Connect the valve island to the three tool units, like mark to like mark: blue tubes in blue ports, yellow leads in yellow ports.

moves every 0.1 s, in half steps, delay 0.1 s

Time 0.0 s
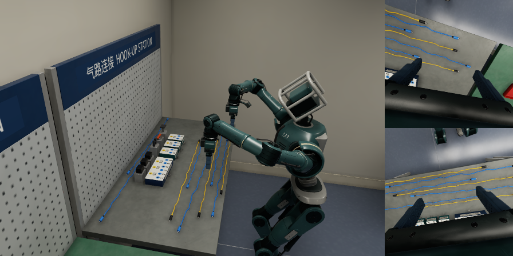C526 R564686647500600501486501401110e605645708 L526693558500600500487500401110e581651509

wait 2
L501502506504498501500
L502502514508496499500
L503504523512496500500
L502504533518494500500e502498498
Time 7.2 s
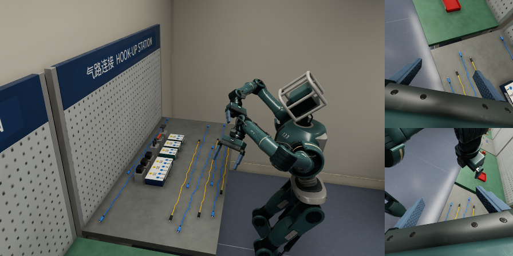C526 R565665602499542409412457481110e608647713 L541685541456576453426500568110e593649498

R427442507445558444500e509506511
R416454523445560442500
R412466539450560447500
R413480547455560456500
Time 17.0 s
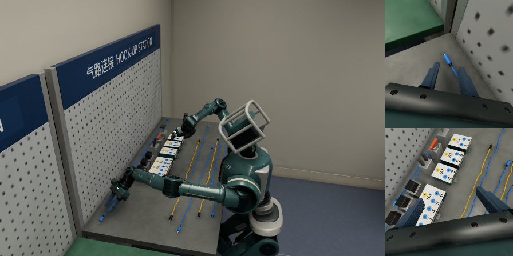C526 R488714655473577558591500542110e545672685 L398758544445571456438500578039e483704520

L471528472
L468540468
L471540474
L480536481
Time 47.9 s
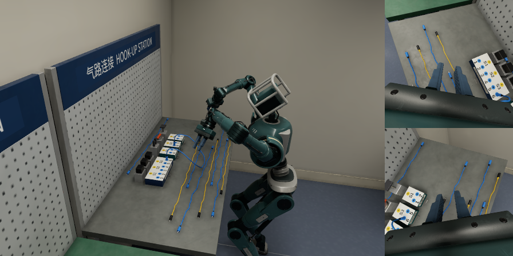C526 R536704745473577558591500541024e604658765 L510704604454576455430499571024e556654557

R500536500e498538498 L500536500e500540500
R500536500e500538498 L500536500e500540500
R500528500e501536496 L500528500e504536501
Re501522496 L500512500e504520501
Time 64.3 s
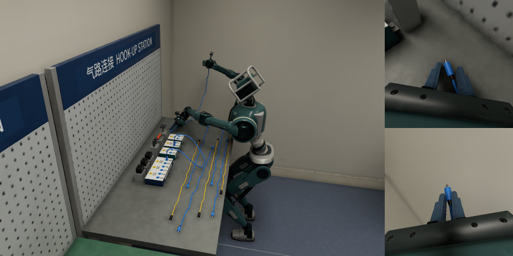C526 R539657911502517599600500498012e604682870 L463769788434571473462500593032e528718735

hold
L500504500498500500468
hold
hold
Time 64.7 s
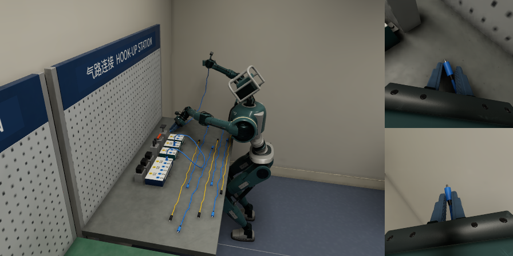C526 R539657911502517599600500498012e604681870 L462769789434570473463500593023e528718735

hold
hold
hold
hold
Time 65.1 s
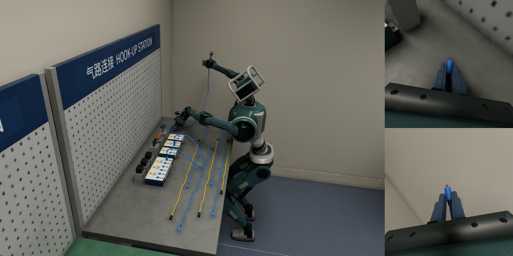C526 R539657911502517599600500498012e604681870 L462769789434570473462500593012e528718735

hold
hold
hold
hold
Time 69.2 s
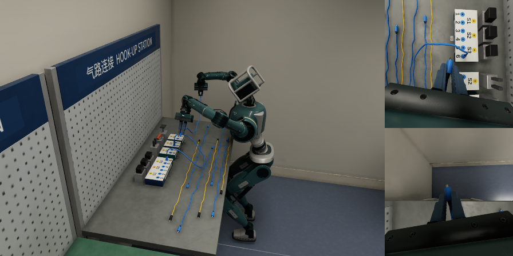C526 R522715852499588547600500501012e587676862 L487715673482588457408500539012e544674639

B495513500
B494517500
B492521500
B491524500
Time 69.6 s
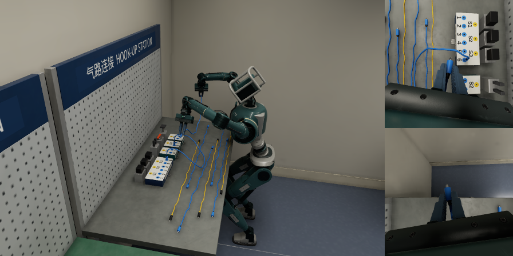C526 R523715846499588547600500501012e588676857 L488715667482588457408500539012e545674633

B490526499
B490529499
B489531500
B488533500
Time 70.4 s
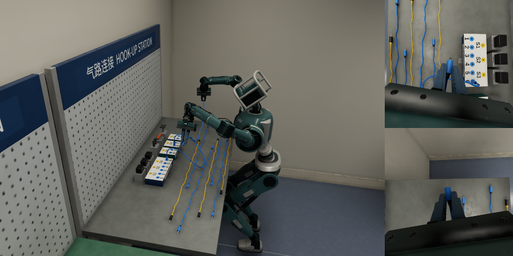C526 R528715816499588547600500501012e593676825 L492715638482588457408500540012e550674601

B486539499
B485539500
B485538500
B486538500
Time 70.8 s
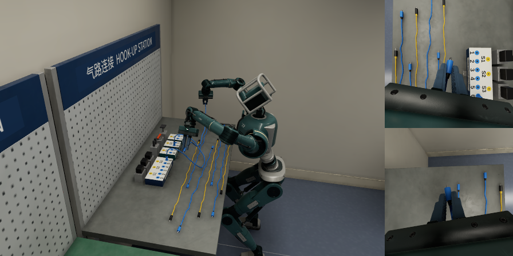C526 R530715801499588547600500501012e596676812 L495715622482588457408500540012e552674588

B487537499
B487535499
B488533500
B488531500
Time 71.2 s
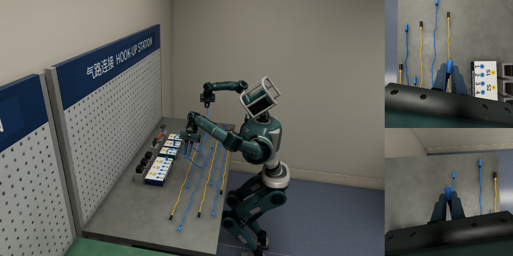C526 R533715784500588547600500501012e599676795 L497715606482588457408500540012e554674571

B489529500
B491526500
B492523500
B493519500
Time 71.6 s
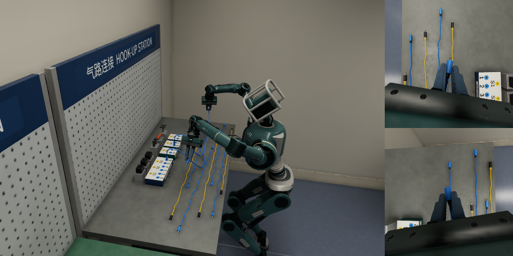C526 R536715770499588547600500501012e601676779 L500715591481588457408500540012e557674556

B494516500
B495512500
B497509499
B498505500
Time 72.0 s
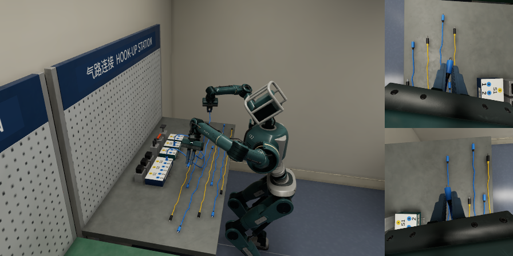C526 R537715763499588547600500501012e602676774 L501715585482588457408500540012e558674551

hold
hold
hold
hold
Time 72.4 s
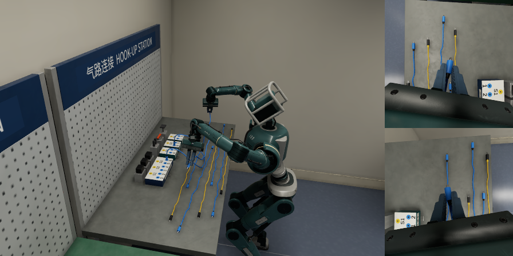C526 R537715762499588547600500501012e602676773 L501715584482588457408500540012e558674549

hold
R500496500 L500496500
R500486500e500486500 L500486500e500486500
R500470500e500470500 L500470500e500470500
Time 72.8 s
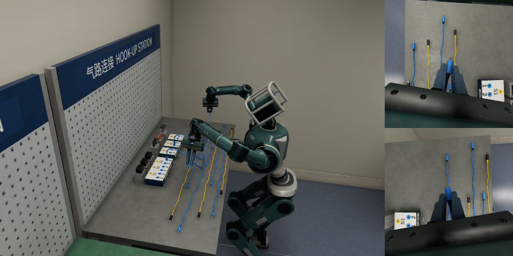C526 R537714762500588547600500501012e602675773 L501714584482588457408500540012e558673549

R500456500e500458500 L500456500e500458500
R500448500e500454498 L500448500e500454502
R500448500e500454498 L500448500e502454502
R500456500e500458500 L500456500e500458500
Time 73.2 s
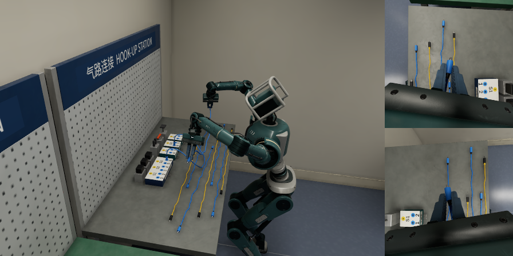C526 R537705762499588547600500501012e602667772 L501705583482588457408500540012e558665549

R500460500e500458500 L500460500e500458500
R500464500e500460502 L500464500e500460500
R500472500e500464502 L500472500e498464498
R500488500 L500488500
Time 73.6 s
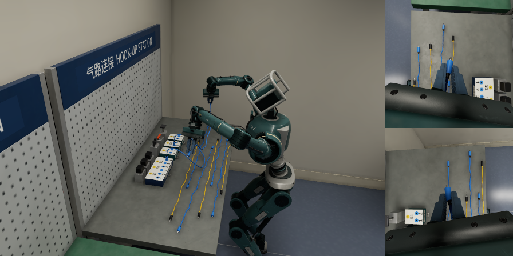C526 R537696762499588547600500501012e602658772 L501696584482588457408500540012e558656550

hold
hold
hold
hold
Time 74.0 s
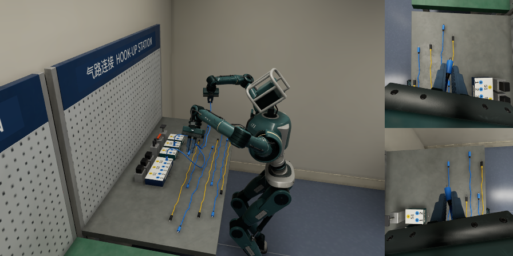C526 R537696762499588547600500501012e602656773 L501695583482588457408500540012e558654549

hold
R496524485491506505500 L504524519510494501500
R494552469483512510500 L507552537520486503500
R491572461476518513500 L510572550526482501500
R490580454472520514500 L511578556532480502500e487524492
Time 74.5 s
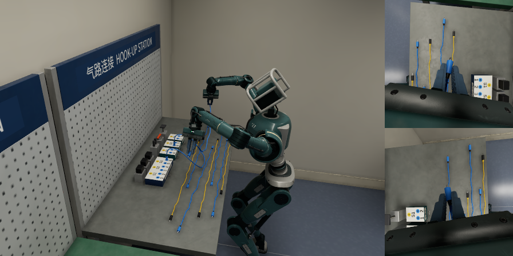C526 R536703758498592540600504495012e601660775 L502703589483592464406496534012e556657549

R486582452472520514500 L510580560534478504500e489524492
R484578452472520516500 L506576559534478504500e487526494
R476568454472520516500 L498566560534480504500
R467556457470520516500 L488554561534480504500
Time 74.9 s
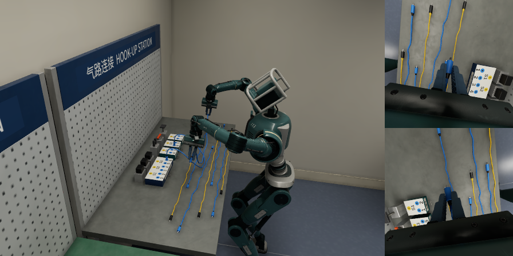C526 R533720748492598520597513478012e600666777 L503719601485598485402488516012e553663548

R457544460470522516500 L478542564534478502500
R448530465472520516500e484512498 L467530564532478502500
R436516465472520516500e475506491 L457518565532478504500
R427506468472520516500e473508490 L447506566534478504500
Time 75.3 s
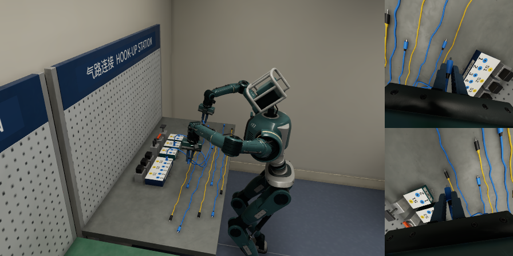C526 R523728739483598501590516460012e596670777 L498727615484599506401484497012e548667551

R421496470472520516500 L439496567534480504500
R417490473472520516500 L435490566534480504500e474506531
R415488473472522516500 L435488566532478504500
R415488473472522516500 L433488566532478504500
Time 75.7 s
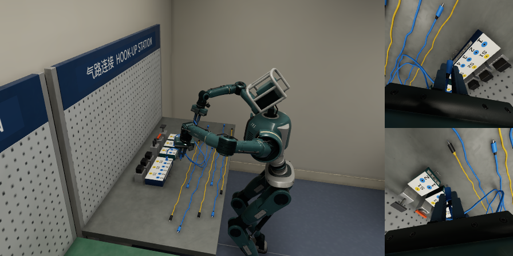C526 R506727733471594483581515443012e589672774 L485726629479594527404485477012e542669557

R417492473472520516500 L433492566533478506500
R421500474472520516500e466518483 L435498564533478506500
R425518472471522518500e470522486 L442514561532478504500
R431536473471522518500 L448536558532480504500
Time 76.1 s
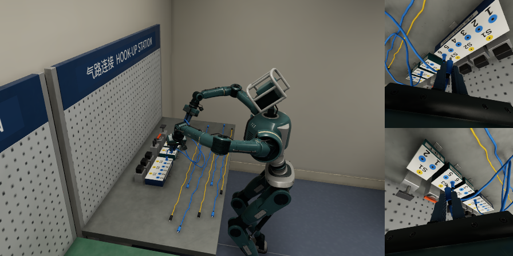C526 R488726727457585470569510428012e581676770 L471725644471584545409490459012e536674564

R443564474472520516500 L459564553532480504500e479542521
R455584476476518515500 L470584544530482504500e481544520
R472584482483512510500 L482584530520488503500e486544514
R487568492491506505500 L492568513510492503500e489538511
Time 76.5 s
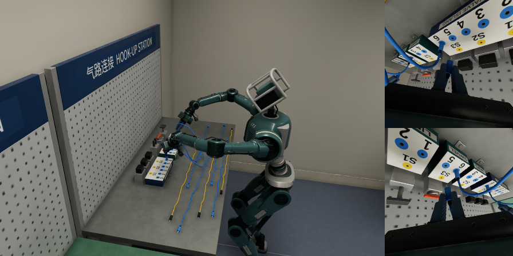C526 R478738722444574462558502419012e577684769 L463737653463574557415498447012e533681568

R496538497 L499538504e496522503
R500514498500500502500 L502514500500500500500e500506500
hold
hold
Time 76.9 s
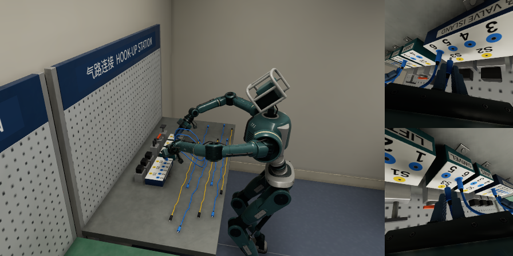C526 R476747721441570460556500417012e576690769 L462747655460571559417500444012e531686569

hold
hold
hold
R502512500 L500512500
R504524499 L500524498
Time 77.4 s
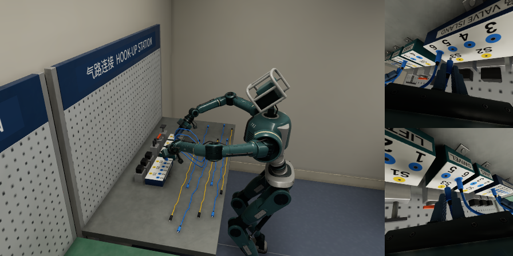C526 R476748721441570460556500417012e576690769 L462747655460571558417500444012e531687569

R504526501 L500526498
R502518500 L500516500
R500512500 L500512500
R500510500500500498500 L500510500
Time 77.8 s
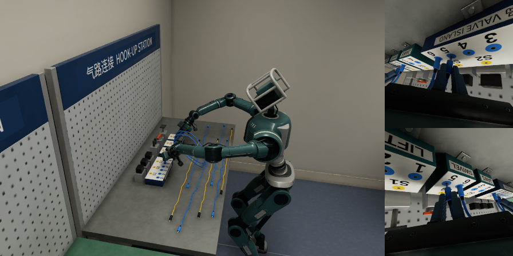C526 R476752721441570460556500417012e576692769 L462751655460571559417500444012e531689569

R502512500 L502512498498500500500
R502516500503500496500 L502516498
L502516498496500497500
hold
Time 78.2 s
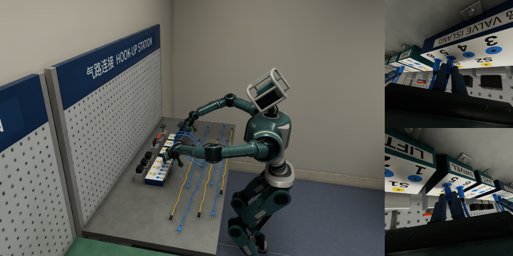C526 R476753721441571461556501417012e575692768 L462752655460570558417499444012e531689570

hold
R504530503503500494500 L503528496497500496500
R505544505503500492500 L505544495493500493500
R507556505506500489500e487510488 L505558493491500491500
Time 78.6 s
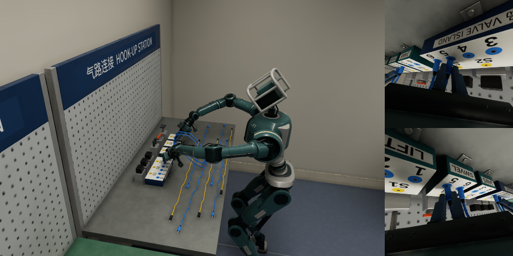C526 R476753721441571461556501417012e575693768 L462753655460570558417499444012e531690570

R509568507506500487500e485510488 L507568491489500489500
R509568507506500485500e487514490 L507570491
R507556505 L507558493
R506540503504500488500 L505540495491500491500
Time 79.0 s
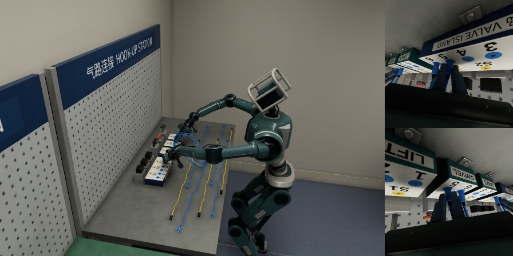C526 R476755721441571461556501417012e574693768 L462754655459570558417499444012e530691570

R502520500501498494500 L502522498495502493500e499492504
R500504500501498496500 L502506500499502496500e500494500
R500492498500500498500 L500494502500500498500e500492500
R500490498 L500490502e500496500
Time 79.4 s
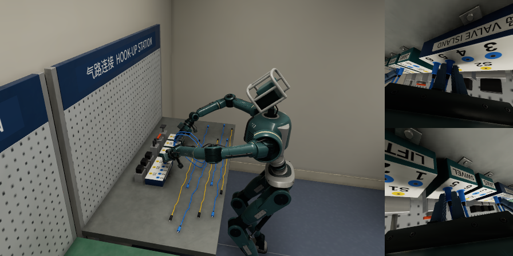C526 R476755721441571461556500417012e575693768 L462754655460571559417500444012e531690570

Le500492502
R500490498498500502500
hold
hold
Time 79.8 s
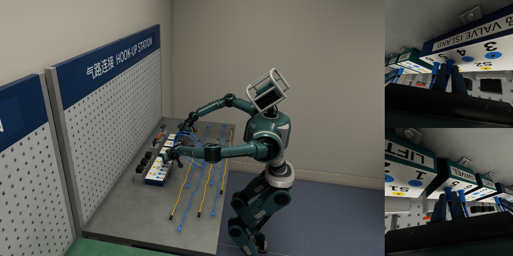C526 R476755721442571461556500417012e575692768 L462754655461571558417500444012e531689570

R500492498498500502512 L502492502502500502512
L502494502
R502498500
R505506505 L503504494
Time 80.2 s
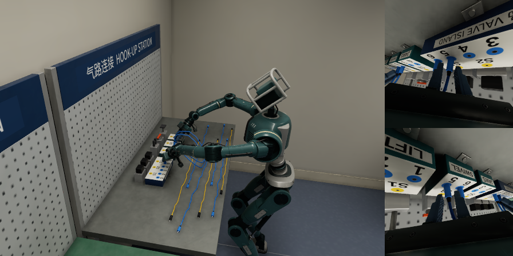C526 R476753720441570460556500417024e575692768 L462753655460570559417500444024e531689570

R518482514502498498500 L511480481498502498500
R535456523507496495500 L521450466492502497500
R534444521518494488500 L523424467482506496500
R522448515526490483500 L518414472471512494500
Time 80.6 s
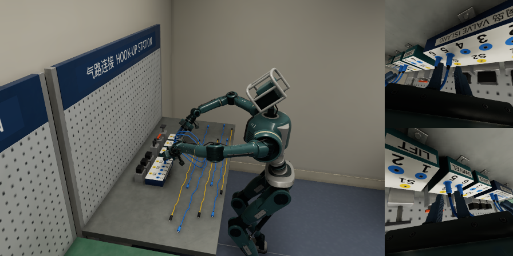C526 R481746724445575463558503419024e579687771 L466744650462575555416498446024e534683565

R515452510529486480500e483448478 L514422468465514493500
R513456510529486478500 L514436457465514491500
R513456510531486478500 L514454441465514491500e509460505
R513462510531486480500 L514472427465516491500e512466500
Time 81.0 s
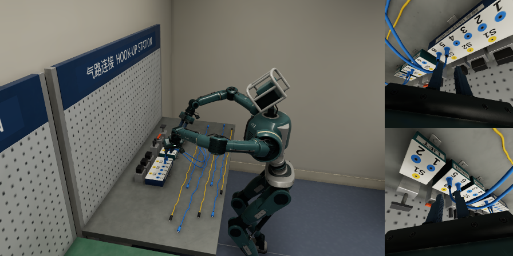C526 R484736726461589477567511427024e575677766 L469730640472588537411489456024e536673566

R515470508529486480500 L513488415463516491500
R519482509529488480500 L514498405463514491500
R525496509531488480500 L515504399465514493500
R529508510531486480500 L516506395465514493500e517486478
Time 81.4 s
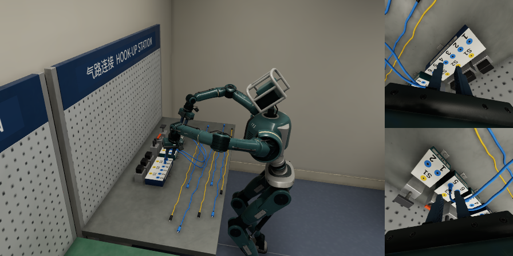C526 R488732728474596492575515435024e572672761 L471729623479596517406485468024e538670564

R531522508531486480500 L516504395463514491500e516484482
R533530508531486480500 L515504397463514491500
R535536507531486478500 L515504397465514493500e511508475
R537538509531488478500e480496469 L515504397465514493500e514514472
